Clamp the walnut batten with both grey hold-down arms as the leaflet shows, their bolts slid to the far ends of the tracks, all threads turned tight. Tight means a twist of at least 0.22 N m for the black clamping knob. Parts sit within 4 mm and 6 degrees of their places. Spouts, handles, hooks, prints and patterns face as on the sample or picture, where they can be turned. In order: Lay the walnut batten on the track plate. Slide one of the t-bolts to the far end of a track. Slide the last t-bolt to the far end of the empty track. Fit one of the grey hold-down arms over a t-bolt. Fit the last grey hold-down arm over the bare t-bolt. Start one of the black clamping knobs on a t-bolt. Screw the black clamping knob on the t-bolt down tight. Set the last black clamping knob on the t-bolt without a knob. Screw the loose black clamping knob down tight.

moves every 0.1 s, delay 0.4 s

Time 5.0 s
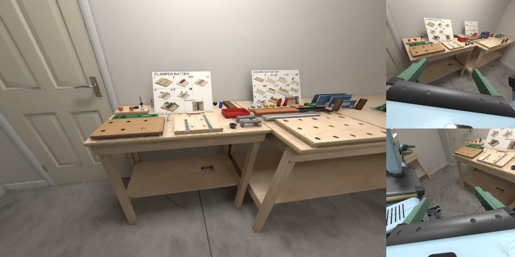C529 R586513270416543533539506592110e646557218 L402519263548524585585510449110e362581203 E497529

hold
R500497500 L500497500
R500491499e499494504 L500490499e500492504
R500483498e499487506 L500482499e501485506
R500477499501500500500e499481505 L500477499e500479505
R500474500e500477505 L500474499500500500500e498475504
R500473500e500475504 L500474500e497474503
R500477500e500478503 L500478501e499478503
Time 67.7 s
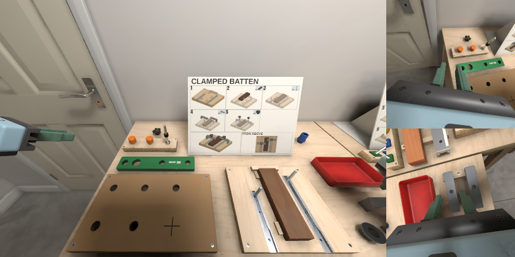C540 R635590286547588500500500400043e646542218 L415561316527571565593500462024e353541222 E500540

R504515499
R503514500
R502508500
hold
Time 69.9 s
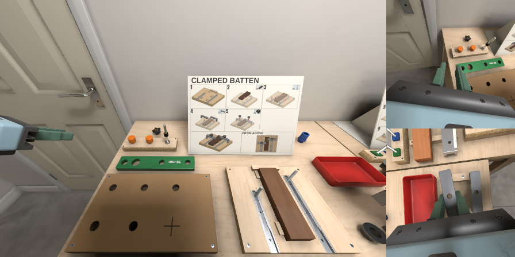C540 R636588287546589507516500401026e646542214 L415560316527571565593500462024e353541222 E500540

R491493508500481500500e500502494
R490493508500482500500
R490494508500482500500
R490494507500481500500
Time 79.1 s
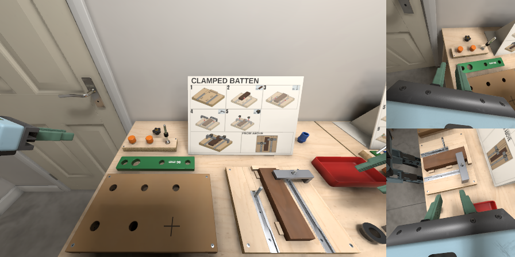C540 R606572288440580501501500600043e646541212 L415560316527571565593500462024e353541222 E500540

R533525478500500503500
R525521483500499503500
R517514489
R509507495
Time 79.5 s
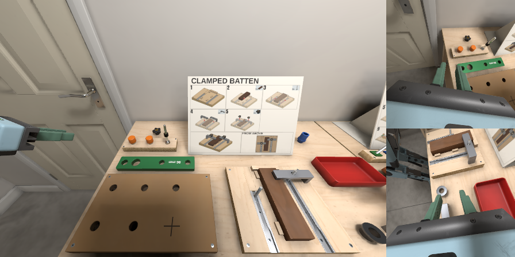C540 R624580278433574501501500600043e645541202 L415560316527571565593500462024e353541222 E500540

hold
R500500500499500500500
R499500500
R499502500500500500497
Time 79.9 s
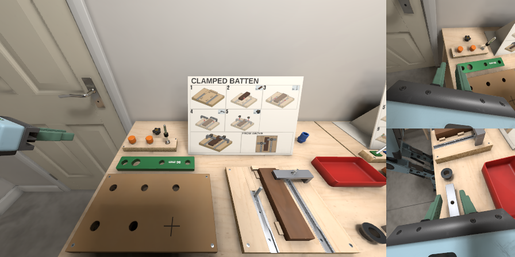C540 R636589270429571500500500600043e644540199 L415560316527571565593500462024e353541222 E500540

R497508501
R495514501500501500497
R494518501
R494518500e500505499
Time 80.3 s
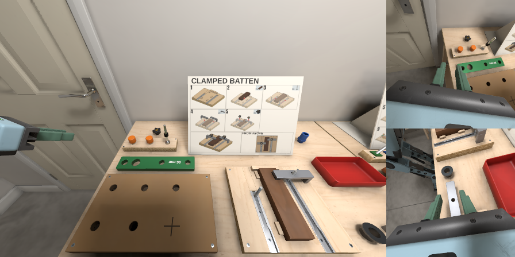C540 R636589270429571500500500600043e645540200 L415560316527571565593500462024e353541222 E500540

R494517501e500505500
R495514501
R497508500
R499503499
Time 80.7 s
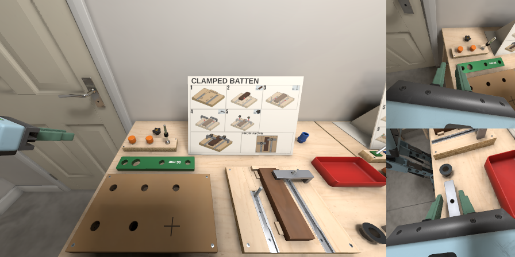C540 R635595270429571500501500600039e645540200 L415560316527571565593500462024e353541222 E500540

hold
R500500500
R500500500500500500461
hold
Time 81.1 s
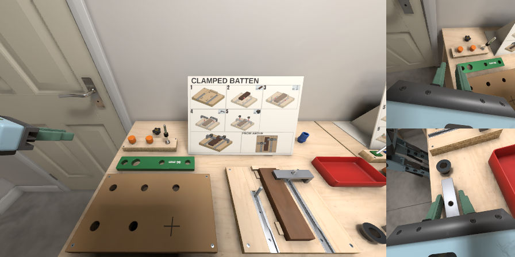C540 R632600270429571500501500600039e645542200 L415560316527571565593500462024e353541222 E500540

hold
hold
hold
hold
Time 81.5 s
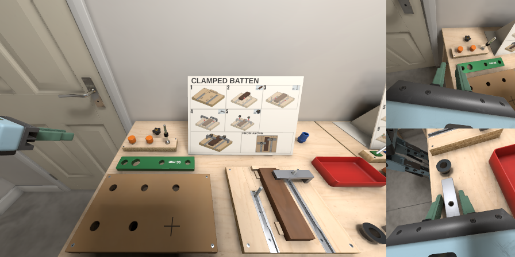C540 R632600270429571501501500600033e645541200 L415560316527571565593500462024e353541222 E500540

R500489500
R498477501
R489470503
R478467507
R468469512
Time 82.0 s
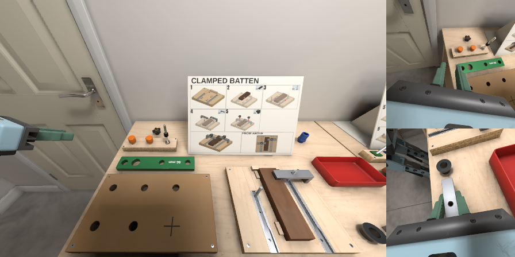C540 R632600270429571500501500600026e645541200 L415560316527571565593500462024e353541222 E500540

R460473515
R456474516
R456474516
R455476516e503505516
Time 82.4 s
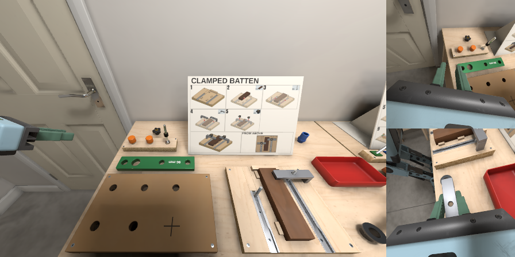C540 R626587272430571500501500600026e644540198 L415560316526571565593500462024e353541222 E500540

R454478516501499501500
R453482515500498501500
R452487513500496501500
R450492512500495500500
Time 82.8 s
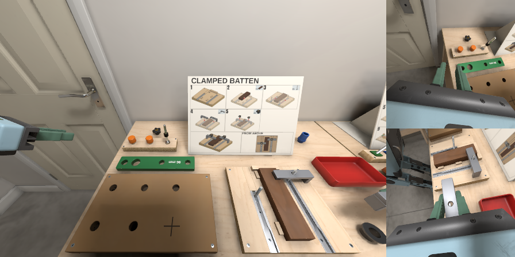C540 R607575280430571500501501600026e645540201 L415560316526571565593500462024e353541222 E500540

R449496511500494500500
R449500510500493501500
R449504509501493501500
R449510507500495500500
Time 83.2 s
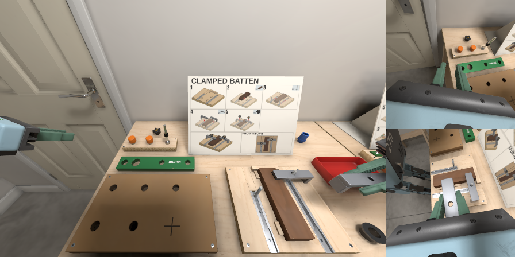C540 R585569286429571497496500600026e646542212 L415561316526571565593500462024e353541222 E500540

R451516505500499500500
R454521503500504501500e493504525
R460525500501508501500
R471522499501508500500
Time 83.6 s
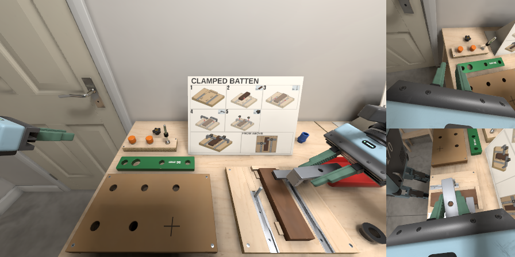C540 R562570290430571490486500599026e645543230 L415560316526571565593500462024e353541222 E500540

R481517499500507500500
R491509499
hold
R501500500
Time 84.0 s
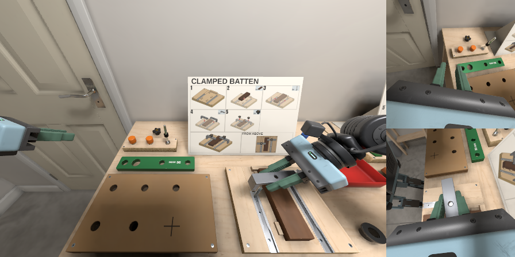C540 R543579291429571495492500600026e641546243 L415561316527571565593500462024e353541222 E500540

hold
hold
hold
R500504500
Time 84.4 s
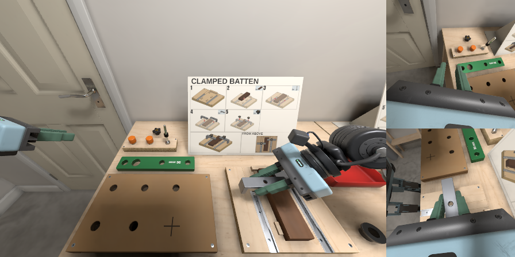C540 R539583291429571498497500600026e640547245 L415561316527571565593500462024e353541222 E500540

R500507500
R500508500
R500508500
hold
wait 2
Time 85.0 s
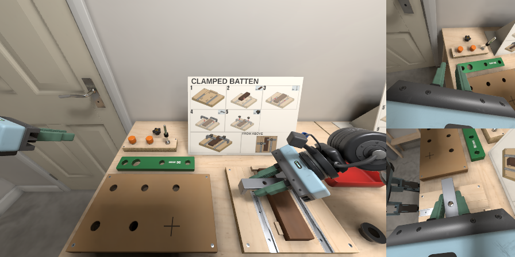C540 R540585291429571498497500600026e640548245 L415561316527571565593500462024e353541222 E500540

R500500500
R500501501500501500500
R501503501
R501504500
R500505500
